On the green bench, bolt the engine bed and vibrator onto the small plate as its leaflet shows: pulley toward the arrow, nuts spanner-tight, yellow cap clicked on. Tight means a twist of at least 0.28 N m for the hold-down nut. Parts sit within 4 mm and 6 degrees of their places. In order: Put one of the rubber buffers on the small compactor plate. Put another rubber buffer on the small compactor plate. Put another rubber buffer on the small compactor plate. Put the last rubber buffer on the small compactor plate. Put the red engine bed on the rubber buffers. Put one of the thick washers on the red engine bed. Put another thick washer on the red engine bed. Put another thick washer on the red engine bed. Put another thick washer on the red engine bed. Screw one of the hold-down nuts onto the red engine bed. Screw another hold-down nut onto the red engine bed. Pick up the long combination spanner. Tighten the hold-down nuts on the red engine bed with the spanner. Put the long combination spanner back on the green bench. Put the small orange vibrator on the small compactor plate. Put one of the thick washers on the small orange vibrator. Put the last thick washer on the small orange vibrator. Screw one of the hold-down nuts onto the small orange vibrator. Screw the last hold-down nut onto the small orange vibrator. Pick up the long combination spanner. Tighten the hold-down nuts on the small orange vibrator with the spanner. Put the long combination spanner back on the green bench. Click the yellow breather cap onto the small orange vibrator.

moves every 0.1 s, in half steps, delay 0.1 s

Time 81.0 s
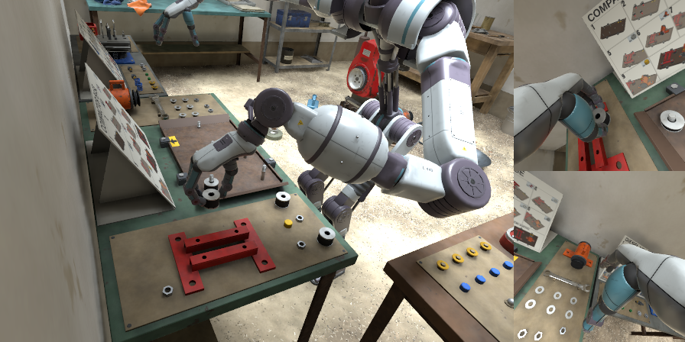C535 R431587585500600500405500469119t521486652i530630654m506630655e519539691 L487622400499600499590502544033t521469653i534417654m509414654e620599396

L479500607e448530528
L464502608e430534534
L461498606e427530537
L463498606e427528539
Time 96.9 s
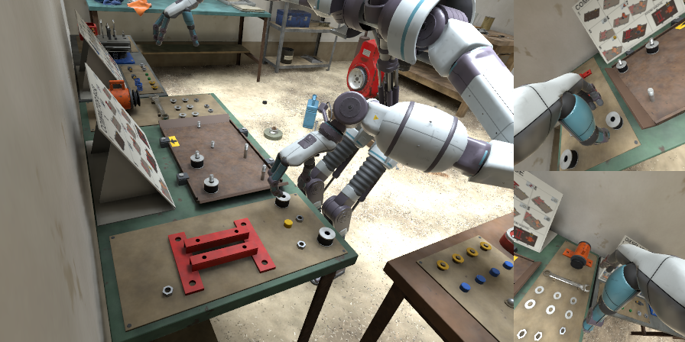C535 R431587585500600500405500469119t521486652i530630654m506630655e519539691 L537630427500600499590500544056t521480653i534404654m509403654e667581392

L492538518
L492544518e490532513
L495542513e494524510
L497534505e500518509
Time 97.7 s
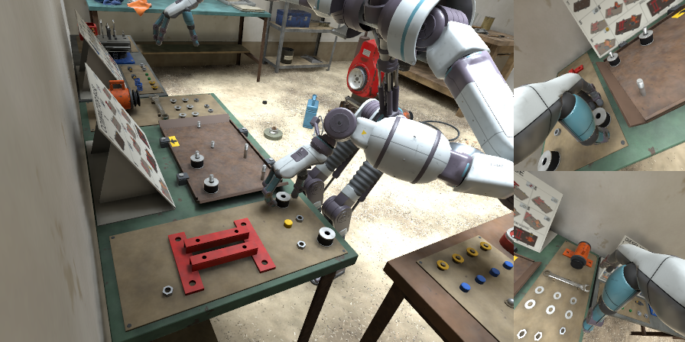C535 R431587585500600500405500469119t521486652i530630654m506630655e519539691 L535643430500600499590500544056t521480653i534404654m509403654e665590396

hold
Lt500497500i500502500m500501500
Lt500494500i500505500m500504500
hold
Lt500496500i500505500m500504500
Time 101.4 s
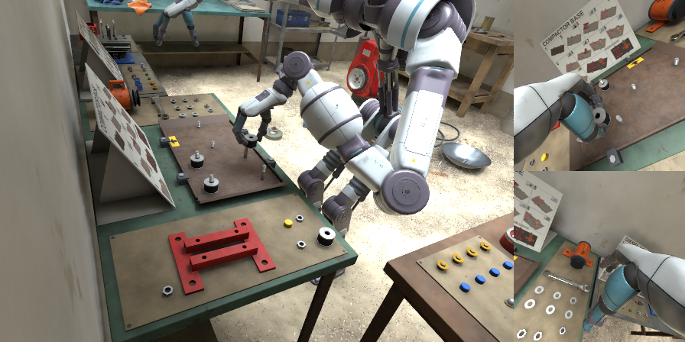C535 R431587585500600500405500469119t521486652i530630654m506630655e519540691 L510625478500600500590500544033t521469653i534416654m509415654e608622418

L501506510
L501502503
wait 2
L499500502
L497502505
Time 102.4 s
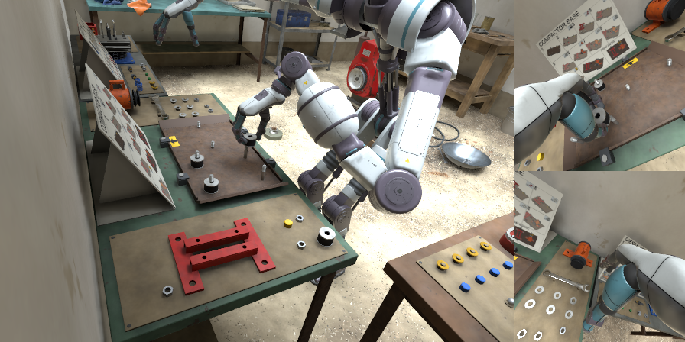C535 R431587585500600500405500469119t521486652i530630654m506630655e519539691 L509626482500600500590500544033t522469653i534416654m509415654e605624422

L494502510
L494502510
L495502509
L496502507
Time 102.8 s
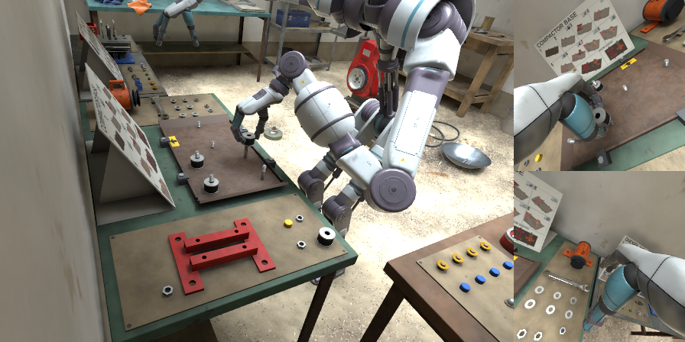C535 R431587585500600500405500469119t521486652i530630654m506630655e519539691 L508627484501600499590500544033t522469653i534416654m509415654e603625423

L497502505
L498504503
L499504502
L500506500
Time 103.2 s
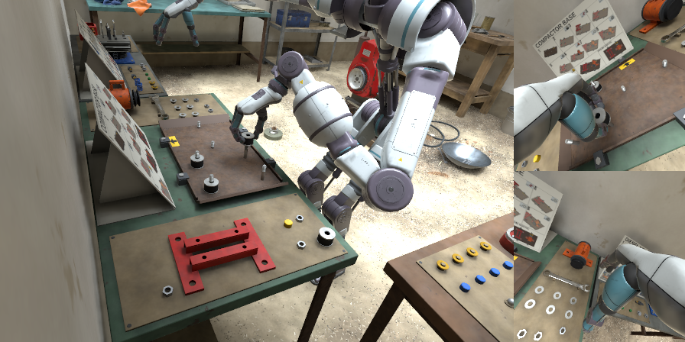C535 R431587585500600500405500469119t521486652i530630654m506630655e519539691 L507628485501600499590500544033t522469653i534416654m509415654e602626424

L500508500
L502510501
L502510501
L500512500
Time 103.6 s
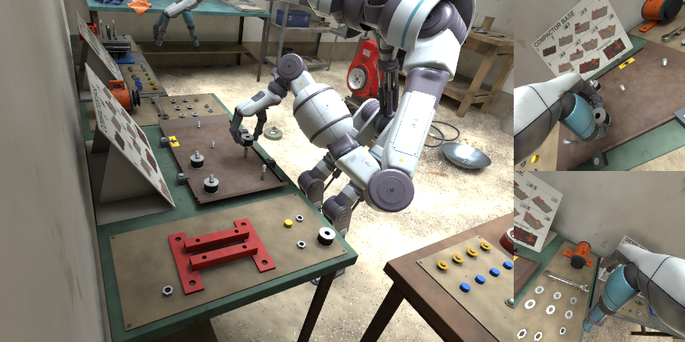C535 R431587585500600500405500469119t521486652i530630654m506630655e519539691 L507629485501600499590500544033t522469653i534416654m509415654e603626425

L500508500
hold
L500500500
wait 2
L500510500
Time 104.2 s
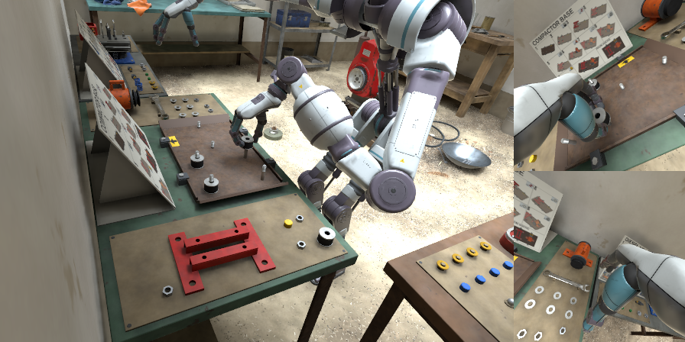C535 R431587585500600500405500469119t521486652i530630654m506630655e519539691 L507631485501600499590500544033t522469653i534416654m509415654e604627425

L500528500
L501542498e524504498
L501544498e525504496
L500536500e522504498
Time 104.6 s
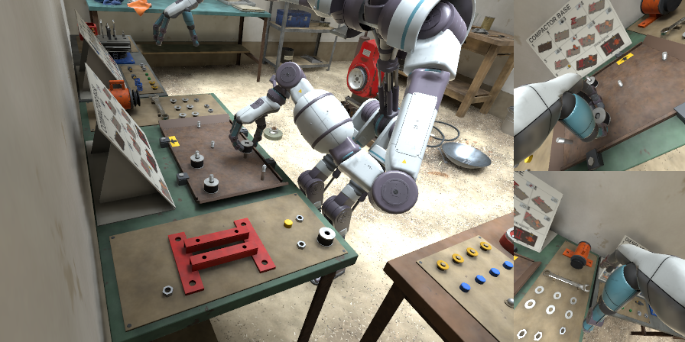C535 R431587585500600500405500469119t521486652i530630654m506630655e519539691 L507637485501600499590500544033t522469653i534416654m509415654e607627425

L500524500i499506499e515504502
L500512500t501494499i500503499m500503499e509502500
Lt500501500i500500499m500500501e503500499
Li500499500m500499500
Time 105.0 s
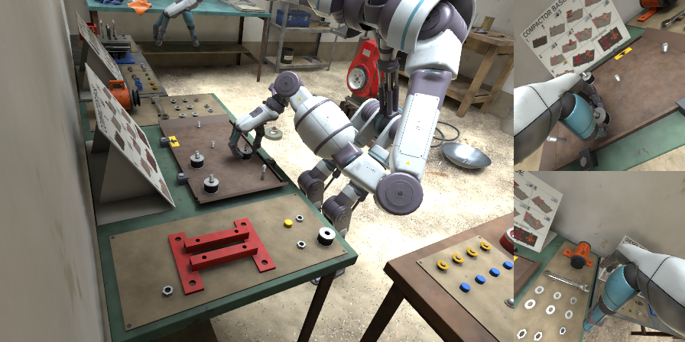C535 R431587585500600500405500469119t521486652i530630654m506630655e519539691 L507642485501600499590500544033t522469653i534416654m509415654e610628425

hold
Lt500501500i500499501m500499500
Li500498500m500498500
Lt500505500i500494500m500494500
Lt500509500i500491500m500490500
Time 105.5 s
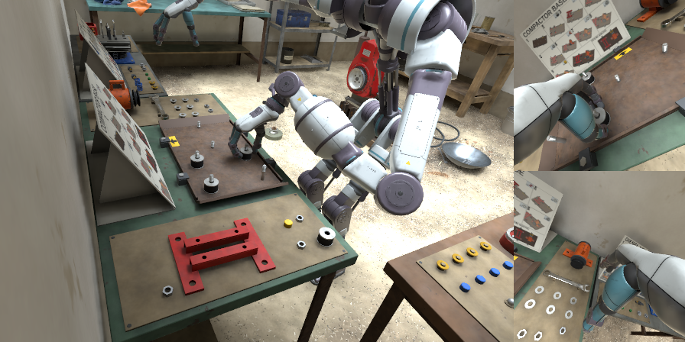C535 R431587585500600500405500469119t521486652i530630654m506630655e519539691 L507642485501600499590500544038t522471653i534414655m509413654e610628425

Li500492500m500492500
Li500495500
hold
hold
hold
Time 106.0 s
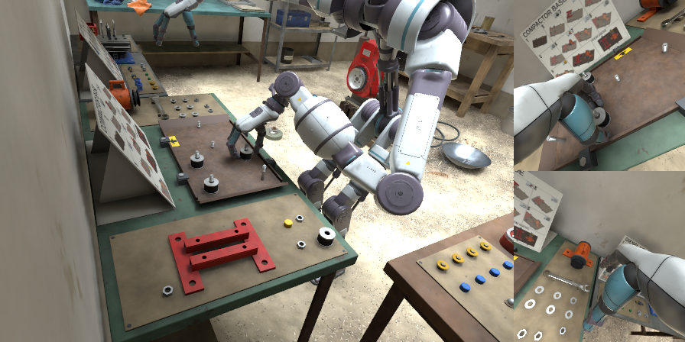C535 R431587585500600500405500469119t521486652i530630654m506630655e519539691 L507642485501600499590500544055t522480653i534404655m509404654e610628425

L501480498
L500462488
L497458461
L495466431e516468456
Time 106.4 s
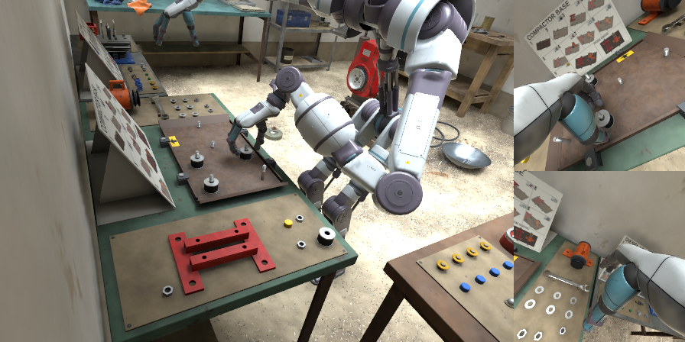C535 R431587585500600500405500469119t521486652i530630654m506630655e519539691 L507637483500600499590500544056t522480653i534404655m509404654e609627424

L495478408e536458444
L494490396e549456442
L495496391e554456445
L496498392502498501500e554458450
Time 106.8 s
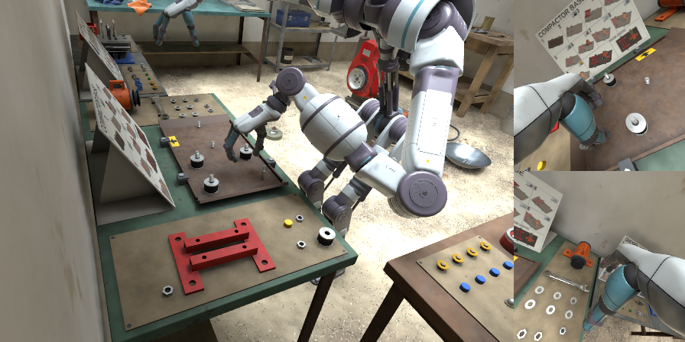C535 R431587585500600500405500469119t521486652i530630654m506630655e519539691 L506633463501600499590500544056t522480653i534404655m509404654e615619413

L498496393e556456454
L504498395e559454457
L521496397e569448459
L542496402e583442459
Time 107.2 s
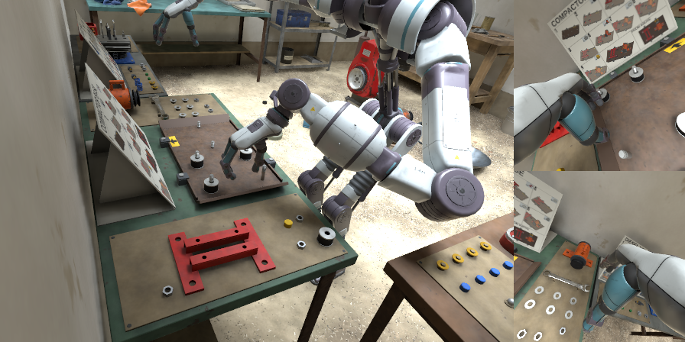C535 R431587585500600500405500469119t521486652i530630654m506630655e519539692 L506632440501600500590500545056t522480653i534404655m509404654e627609403

L562492415e598434461
L577492429e607424464
L585492435e611410466
L588494437
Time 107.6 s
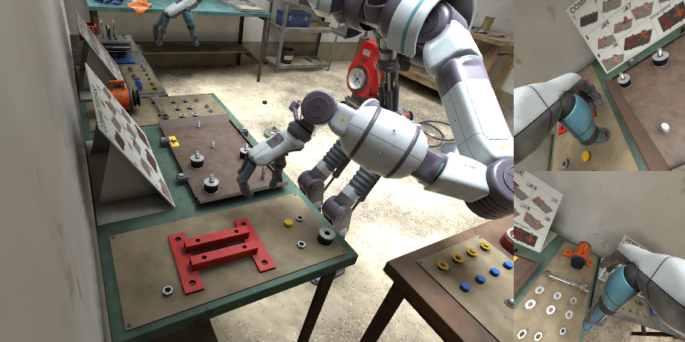C535 R431587585500600500405500469119t521486652i530630654m506630655e519539692 L520631423500600499590500544056t522480653i534404655m509404654e647595394

L585494442
L582494445500498500500
L573494452
L563494457
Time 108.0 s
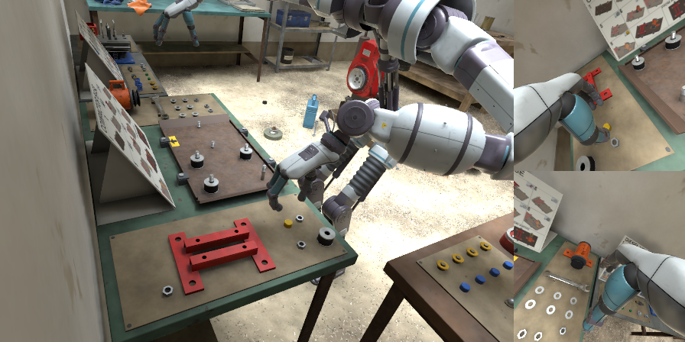C535 R431587585500600500405500469119t521486652i530630654m506630655e519539692 L538629410500600499589501545056t522480653i534404655m509404654e669570388

L556496462
Re497502498 L556496462e512324491
L562494459e510328503
L567494455
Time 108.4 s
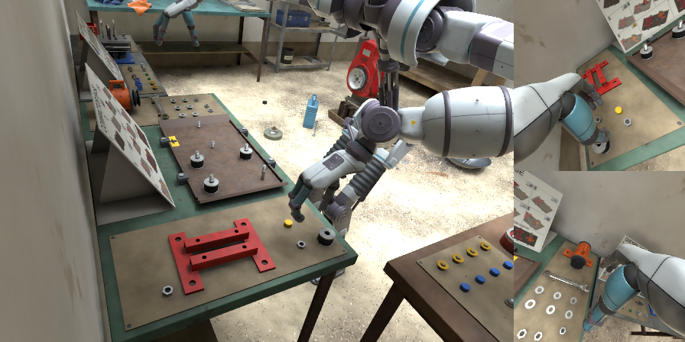C535 R431587585500600500405500469119t521486652i530630654m506630655e519539691 L550628402500600499590500545056t522480653i534404655m509404654e676535385

L562500459
L551508467
L532514476
L516518488
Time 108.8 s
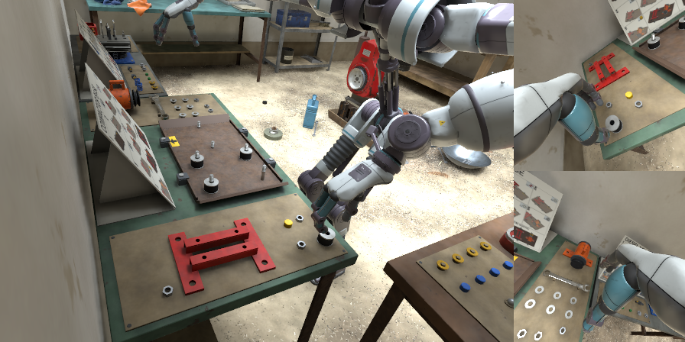C535 R431587585500600500405500469119t521486652i530630654m506630655e519539691 L562629394500600499589500545056t522480653i534404655m509404654e678509388

hold
L500504500
hold
hold
L495510509
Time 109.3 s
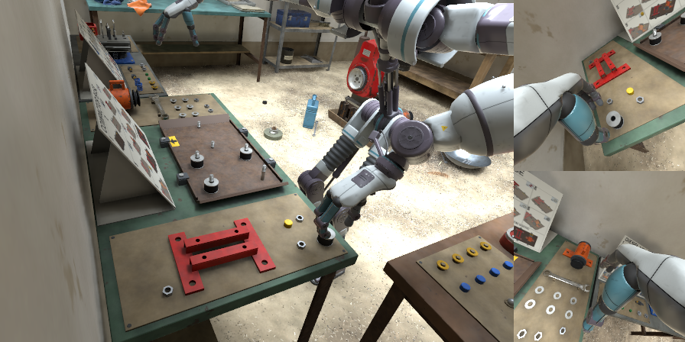C535 R431587585500600500405500469119t521486652i530630654m506630655e519539691 L563631393500600500589500545056t522480653i534404655m509404654e678509389

L493522517500502500500
L491534520
L491542520
L493542512
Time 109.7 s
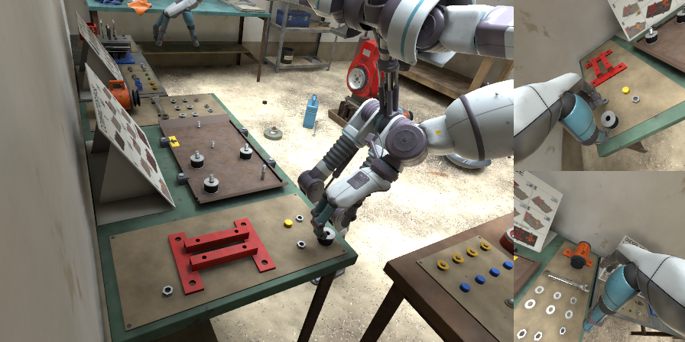C535 R431587585500600500405500469119t521486652i530630654m506630655e519539691 L562635396500600500590500544056t522480653i534404655m509404654e678516387

L497534505
L499522502
L501514503
hold
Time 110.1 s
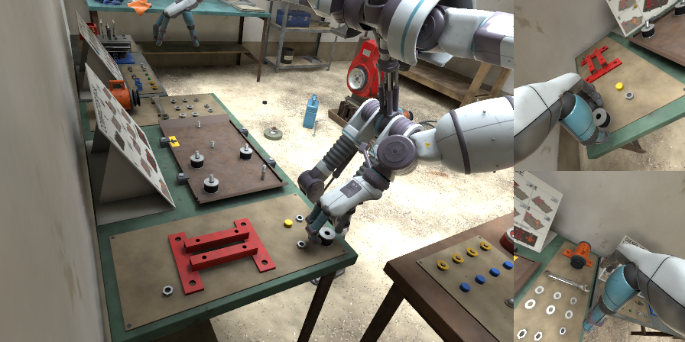C535 R431587585500600500405500469119t521486652i530630654m506630655e519539691 L561642398500600500590500544056t522480653i534404655m509404654e678525386

L500502500
hold
Lt500495500i500504500m500503500
Lt500494500i500505500m500505500
Li500505500
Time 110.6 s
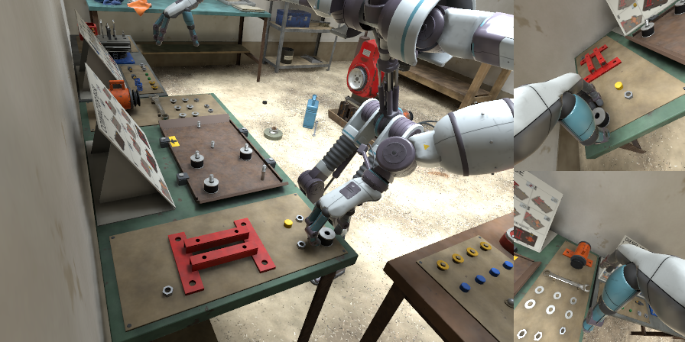C535 R431587585500600500405500469119t521486652i530630654m506630655e519539691 L561643398500600500590500544054t522479653i534405655m509404654e678526386

Lt500496500i500505500m500505500
Lt499497500i500505500m500505500
Lt499497500i500505500m500505500
Lt500497500i500505500m500505500
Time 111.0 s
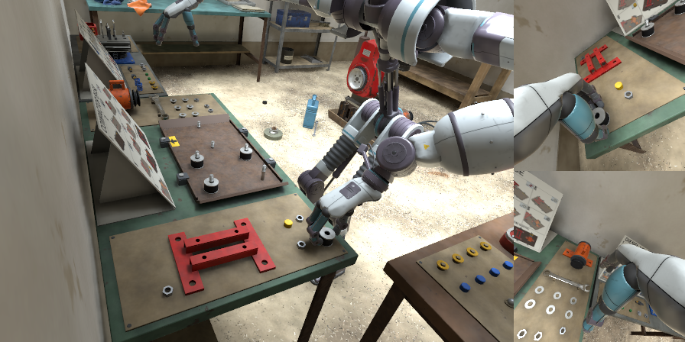C535 R431587585500600500405500469119t521486652i530630654m506630655e519539691 L561643398500600500590500544042t522473653i534412655m509411654e678526386

Lt500496500i500505500m500501500
Lt500496500i500505500m500499500
Lt500499500i500501500m500501500
Lt500495499i499503499m500504499
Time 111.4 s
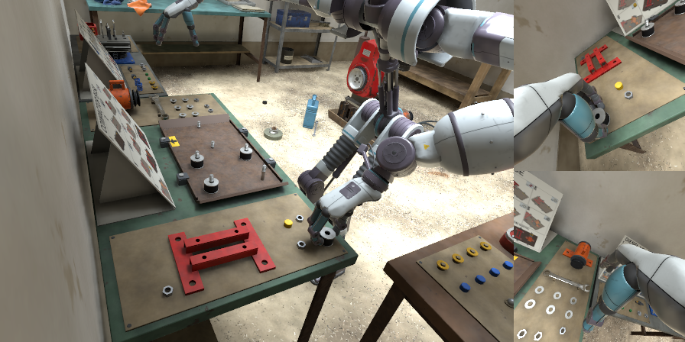C535 R431587585500600500405500469119t521486652i530630654m506630655e519539691 L561643398500600500590500544036t521471653i534416655m509413655e678526386

Lt501491498i499505498m500506498
Lt501492499i499504499m500504499
Lt501491498i499504499m500504499
hold
Lt501490498i499506499m500506499
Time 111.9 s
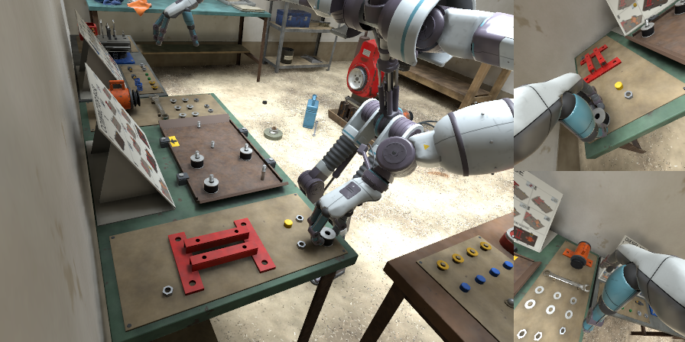C535 R431587585500600500405500469119t521486652i530630654m506630655e519539691 L561643398500600500590500544034t521470653i534417654m509414654e678526386

hold
L500496500t501489498
L500492500m500506498
L500486500
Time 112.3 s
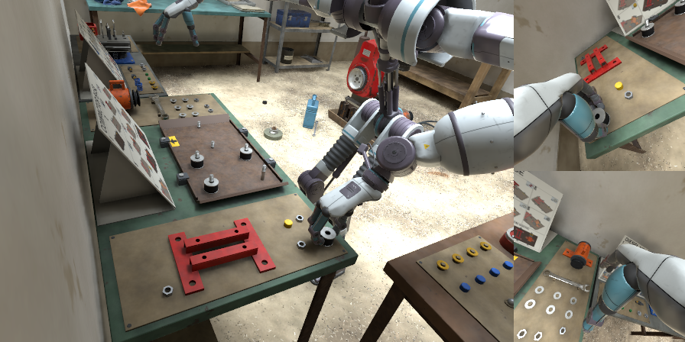C535 R431587585500600500405500469119t521486652i530630654m506630655e519539691 L561643398500600500590500544033t521470653i533417655m509415655e678526386

L500482500
L494480506t501488497i499506498
L486480520t501487497i499507498m500506498
L474478538t501486497m500507498
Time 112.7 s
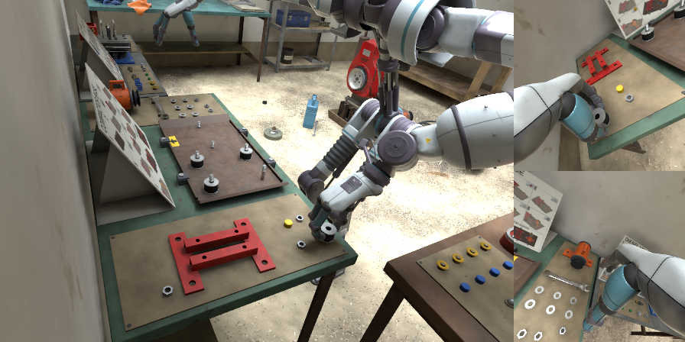C535 R431587585500600500405500469119t521486652i530630654m506630655e519539691 L560639399500600499590500544033t521470653i533418654m509415655e678523386

L459476557
L449478570
L443478580
L439476583
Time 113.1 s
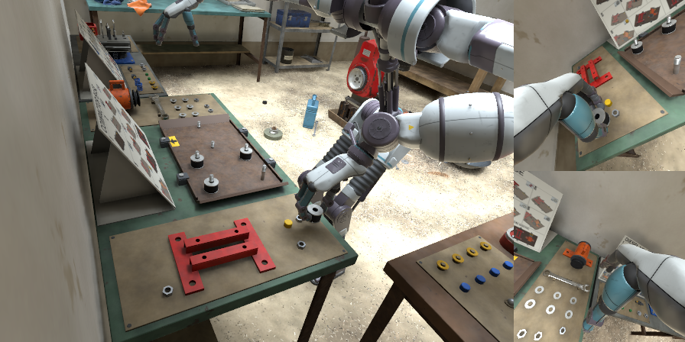C535 R431587585500600500405500469119t521486652i530630654m506630655e519539691 L551634412500600500590500544033t521469653i533418654m509415655e677536385

L439476583
L438476585
L440476586e415644521
L441476584498502499500e402626523
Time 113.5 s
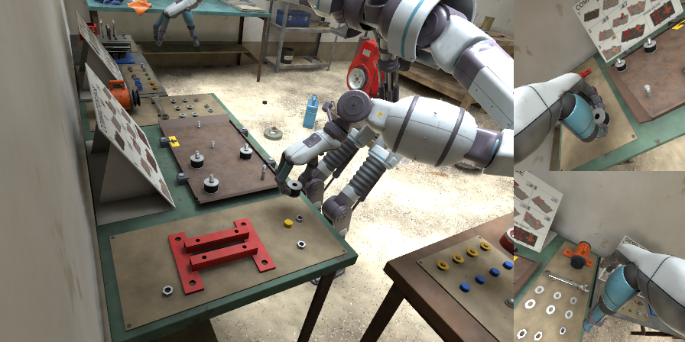C535 R431587585500600500405500469119t521486652i530630654m506630655e519539691 L539629430500600500590500544033t521469653i533418654m509415655e667570388

L443478580e396612526
L448482572e401592529
L457488561e414570527
L468494544
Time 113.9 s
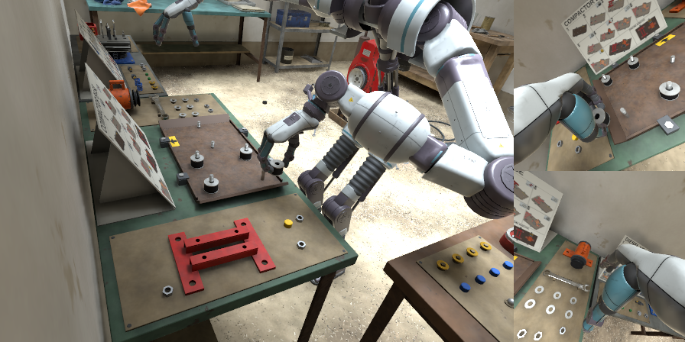C535 R431587585500600500405500469119t521486652i530630654m506630655e519539691 L527625446500600499590500544033t521469653i533418654m509415655e646594393

L483506527
L490508513
hold
hold
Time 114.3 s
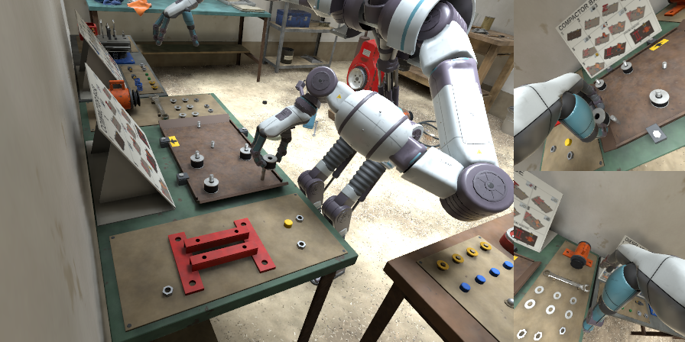C535 R431587585500600500405500469119t521486652i530630654m506630655e519539691 L524626451501600499590500544033t521469653i533418654m509415655e637601397

hold
hold
L501500503
L498500508
L494500510
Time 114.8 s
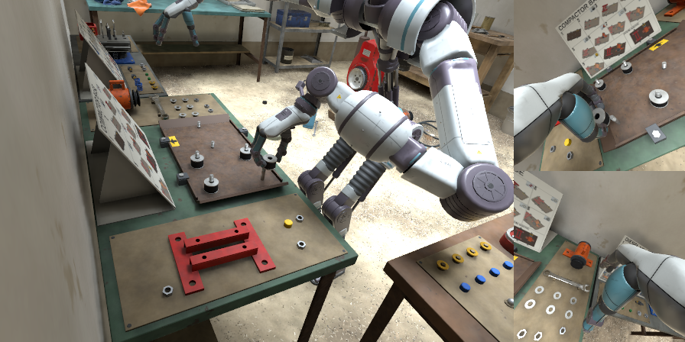C535 R431587585500600500405500469119t521486652i530630654m506630655e519539691 L524626452500600499590500544033t521469653i533418654m509415655e637602397

L494500510
L495500509
L497500510
L496502511
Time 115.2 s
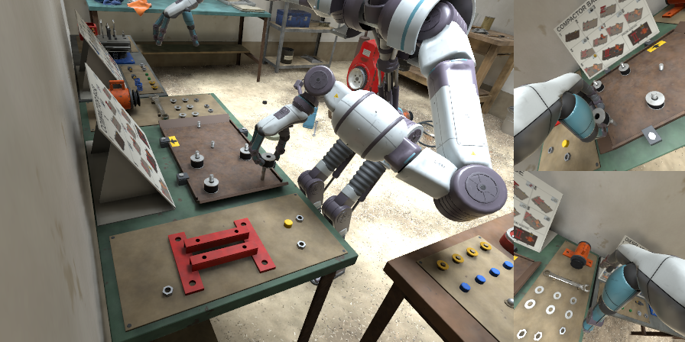C535 R431587585500600500405500469119t521486652i530630654m506630655e519539691 L522626454500600499590500544033t521469653i533418654m509415655e634603398

L494502510
L495502509
L497502505
L498504503
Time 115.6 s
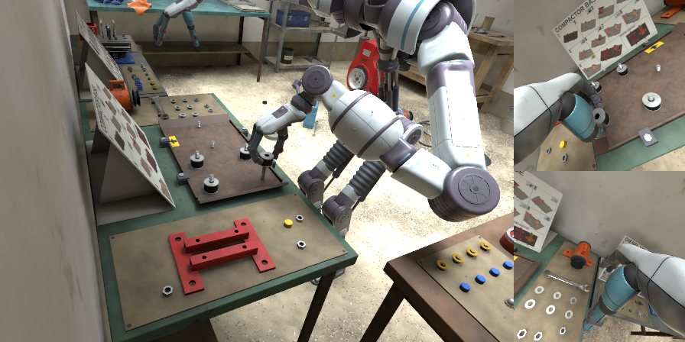C535 R431587585500600500405500469119t521486652i530630654m506630655e519539691 L522627456500600499590500544033t521469653i533418654m509415655e632605400

L499506502
L500506500
L500506500
L500508500
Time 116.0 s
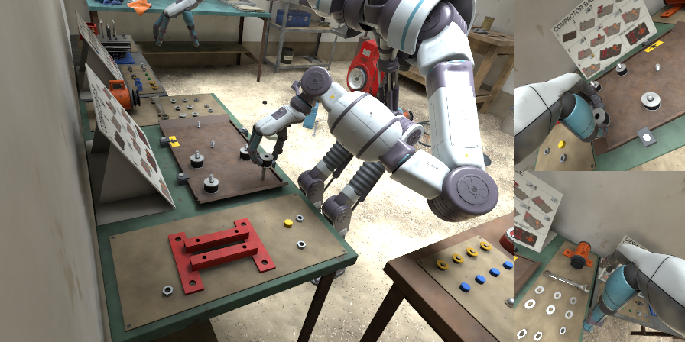C535 R431587585500600500405500469119t521486652i530630654m506630655e519539691 L521628456500600499590500544033t521469653i533418654m509415655e632606400

L500510500
L501512498
L500510500
L500506500
